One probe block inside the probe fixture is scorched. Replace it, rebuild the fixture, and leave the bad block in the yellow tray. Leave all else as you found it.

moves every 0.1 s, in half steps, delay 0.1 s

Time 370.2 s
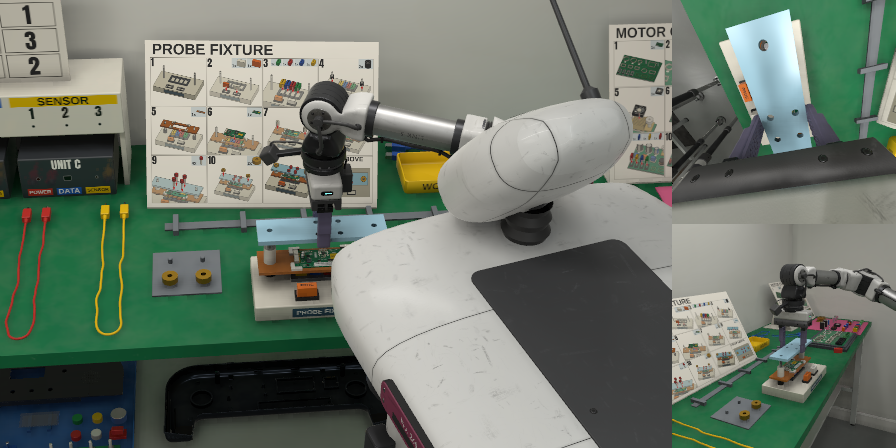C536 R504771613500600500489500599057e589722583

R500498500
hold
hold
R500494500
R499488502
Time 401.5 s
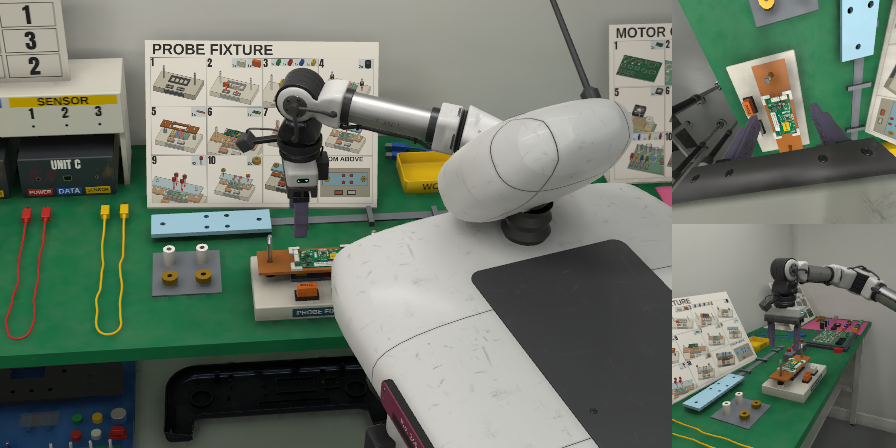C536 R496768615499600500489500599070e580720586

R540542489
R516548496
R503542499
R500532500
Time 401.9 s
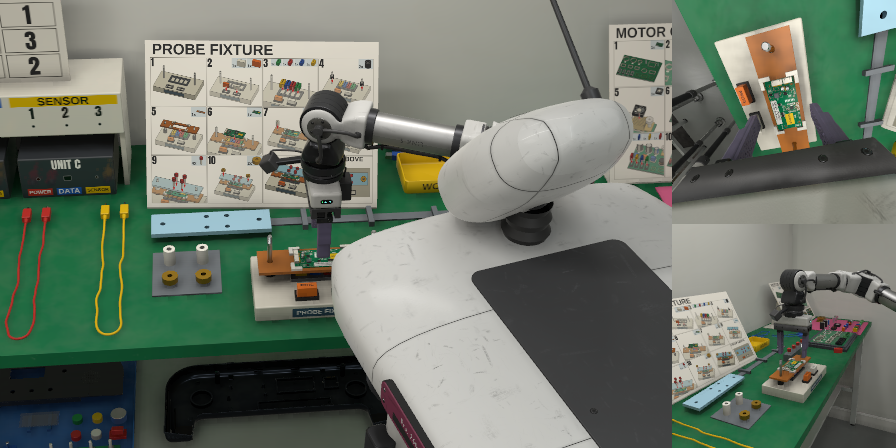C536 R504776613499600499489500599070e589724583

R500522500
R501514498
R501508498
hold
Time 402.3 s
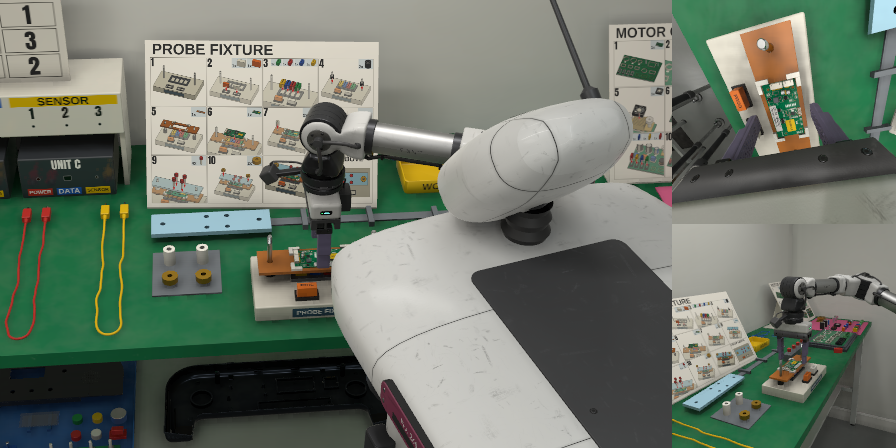C536 R504781613500600499489501599070e589726584

hold
hold
R500504500
R502508501
R502514501
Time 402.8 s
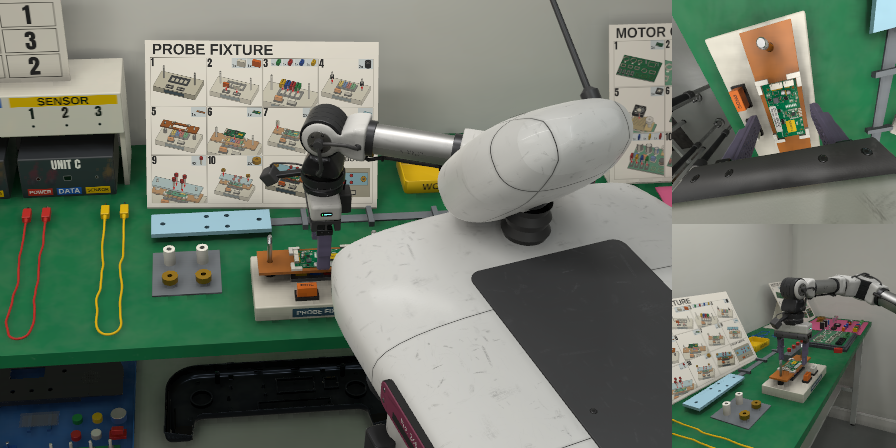C536 R504781613500600499489501599070e590726584

R502516501
R501518503
R499518502
R500516500
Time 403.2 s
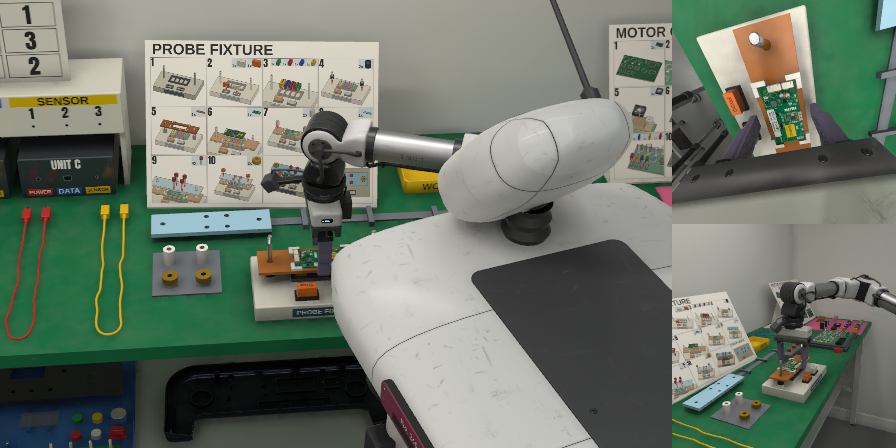C536 R504785613500600499489501599070e590728584

R500512500
R500506500
hold
hold
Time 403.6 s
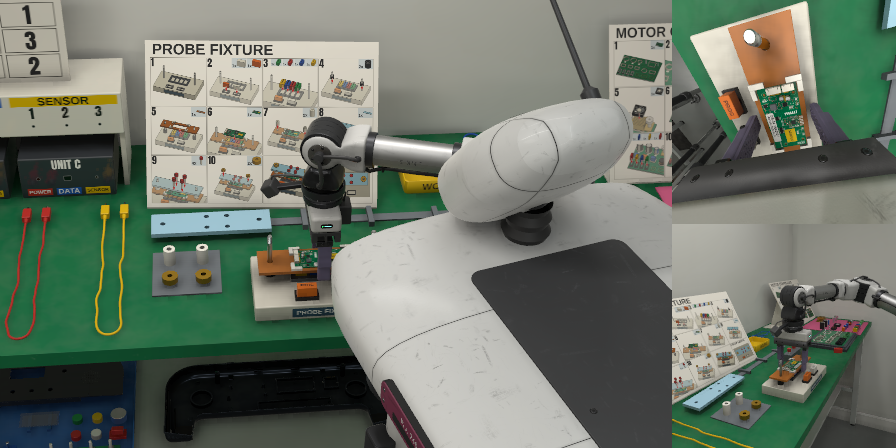C536 R504787613500600499489501599070e590729585

R500500500500500500492
hold
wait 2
R500500500500500500492
hold
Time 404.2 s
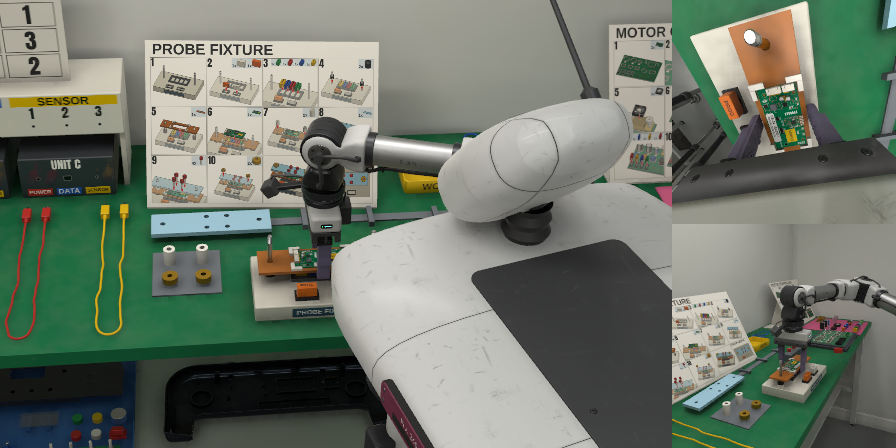C536 R504787613500600499489501599058e590729585

R500500500500500500492
hold
R500500500500500500492
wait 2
R500498500
R500494500
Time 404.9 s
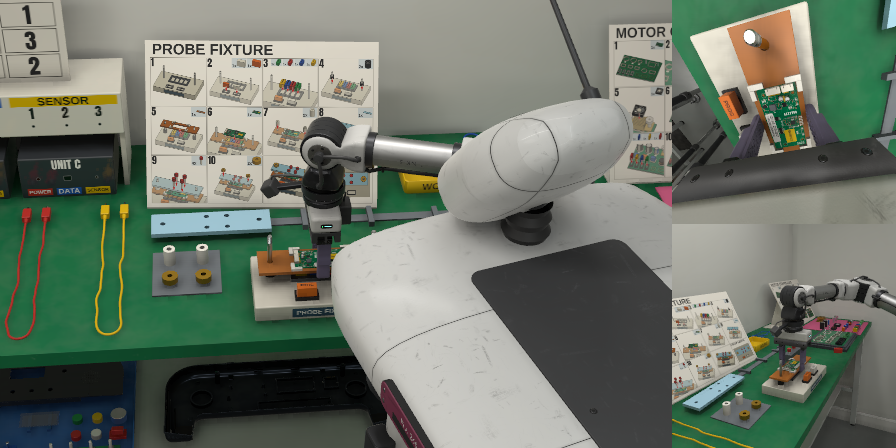C536 R504787613500600499489501599057e590729585

R500488500
R502486501
R502488501
R500488500
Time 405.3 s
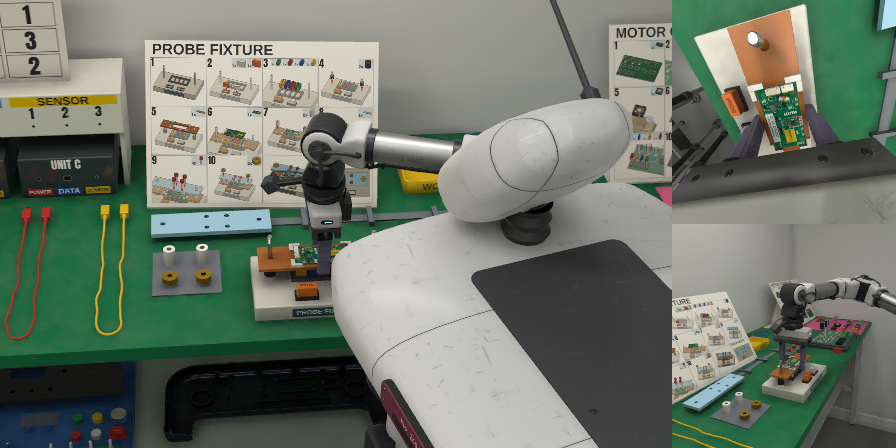C536 R504785613500600499489500599057e590728584

R500486500
R501486498
R501488498
R500488500
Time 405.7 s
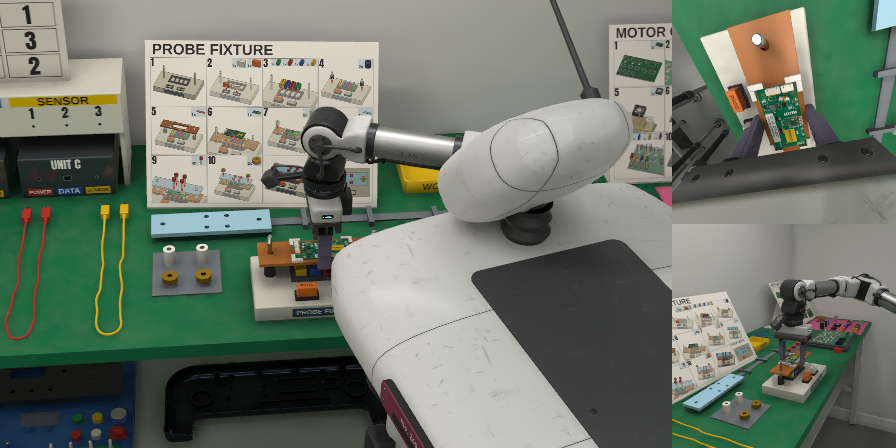C536 R504782613500600499489500599057e590727584

R500486500
R500488500
R500488500
R501488498
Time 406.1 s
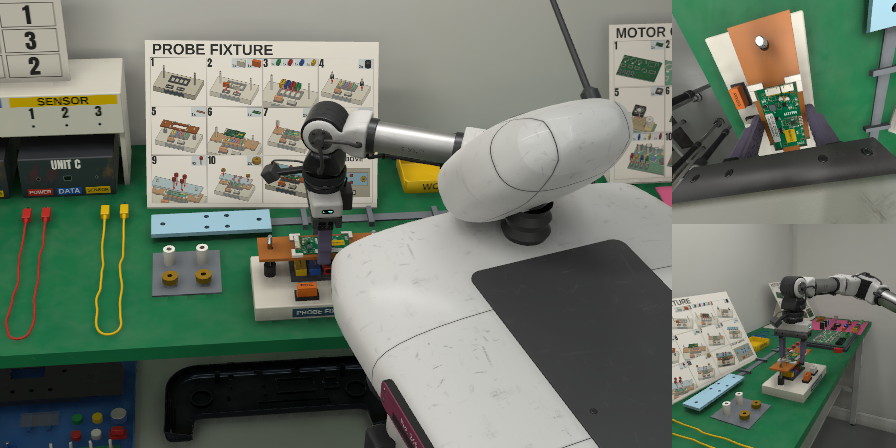C536 R504780613500600499489501599057e590726584

R501488498
R498488499
R498486499
R500488500
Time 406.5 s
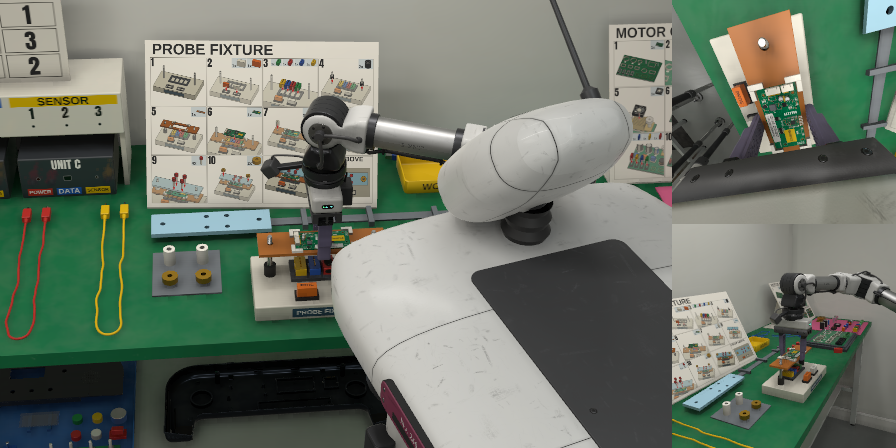C536 R504777613500600499489501599057e590725583

R500488500
R500486500
R500486500
R500488500
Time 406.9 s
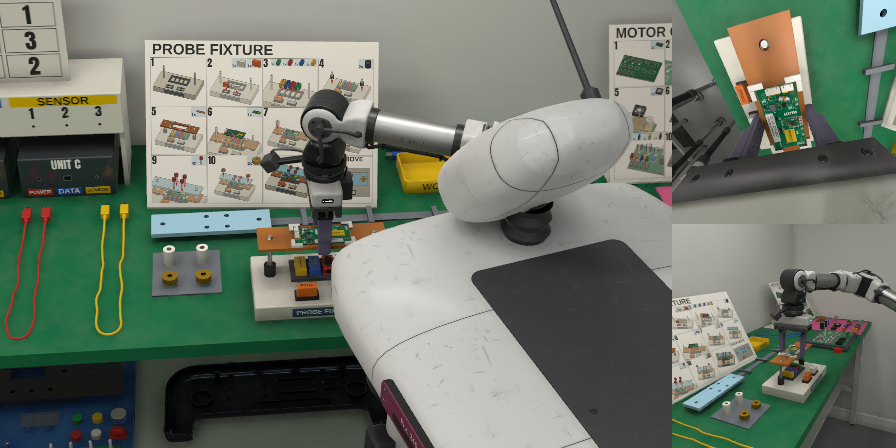C536 R504775613500600499489500599057e589724583

R500490500
R500490500
R500488500
R500488500
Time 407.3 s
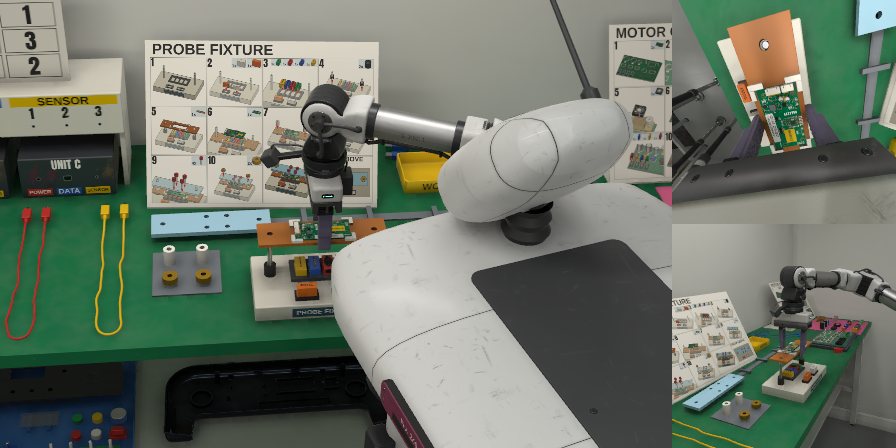C536 R504773613500600499489501599057e589723583

R499490502
hold
hold
hold
R502494501
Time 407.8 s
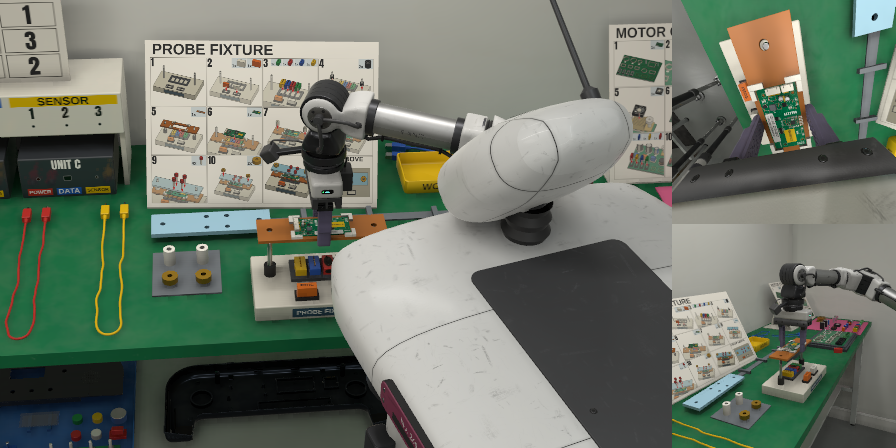C536 R504771613500600499489501599057e589722583

R503490502
R502484508
R503482518
R506488532
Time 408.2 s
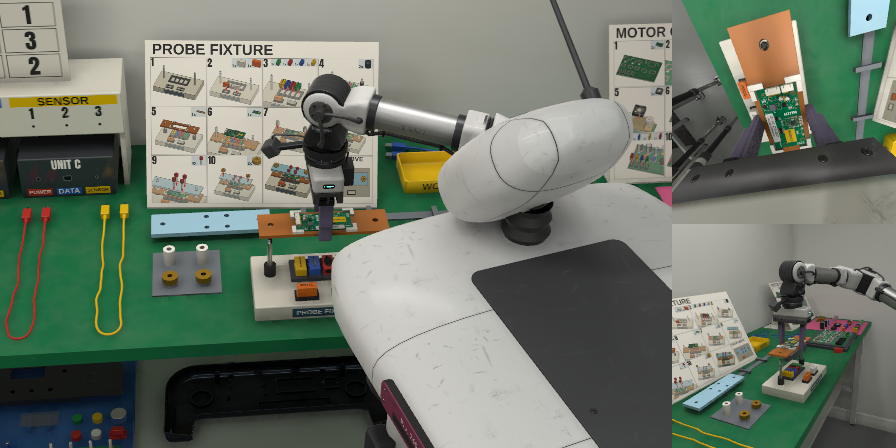C536 R504768614500600499489500599057e589721583

R510496546
R510500557
R509500562
R509500562
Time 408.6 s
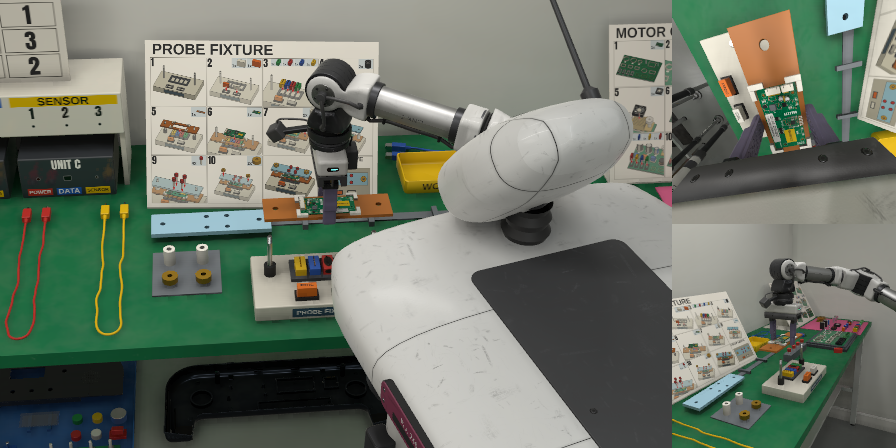C536 R506768625500600499489501599057e586722584

R512500561
R512502561
R509504562
R509512559
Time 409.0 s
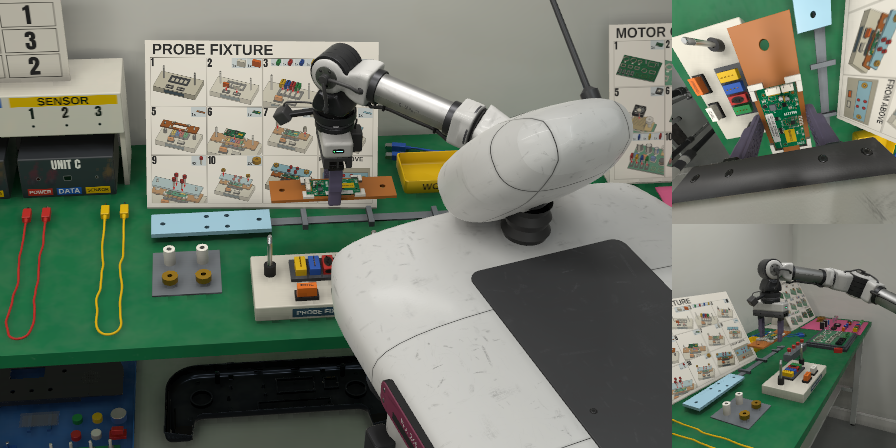C536 R508768638500600499489501599057e582724586

R510518557
R508530552
R506540544
R504552533
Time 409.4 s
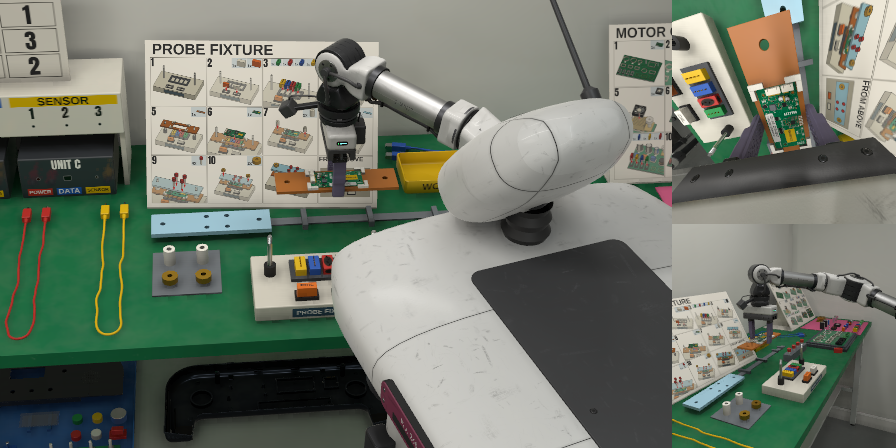C536 R510773650500600499489501599057e577727589

R504558521
R500558512
R499552506
R498542503
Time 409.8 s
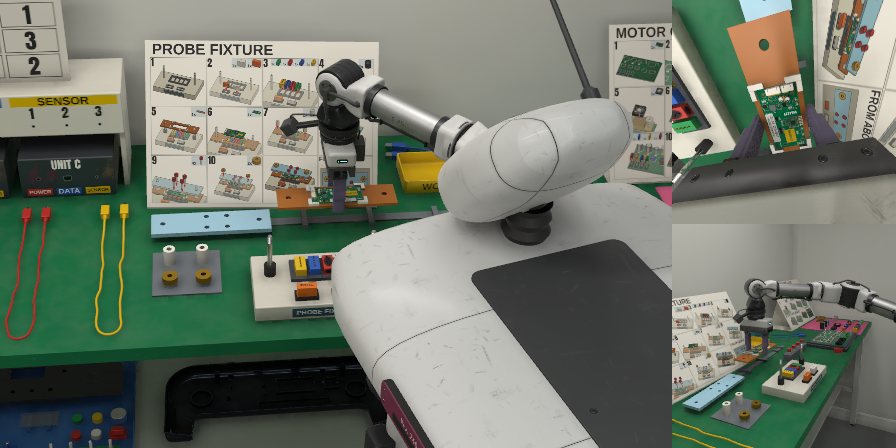C536 R511785654500600499489501599057e575733591

R499532502
R500526500
R500520500
R500514500
